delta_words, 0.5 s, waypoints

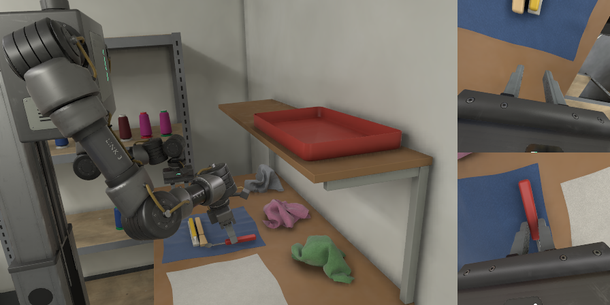R -26 556 899, 25 97 5, 22 0 -98, 17. L -218 525 1145, 0 100 0, -98 0 -21, 35. Base. Camera 592, -2 30 95, 100 7 0

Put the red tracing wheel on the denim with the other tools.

R left 6 away 6 close 5 L right 0 B500500500
